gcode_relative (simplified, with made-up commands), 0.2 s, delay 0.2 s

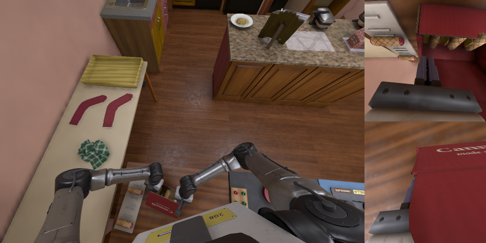R 45 39 972, -49 35 -80, 51 86 6, 24. L 151 186 973, -49 35 -80, -65 -76 6, 2. Base. Camera 214 -15 1805, 35 -9 -93, -26 -96 0

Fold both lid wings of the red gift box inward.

T1 G91 G1 X11.8 Y-11.0 Z-0.5 A-1.1 B0.6 C-1.6 S24.5
T2 G91 G1 X0.0 Y0.0 Z0.0 A0.0 B0.0 C0.0 S3.1
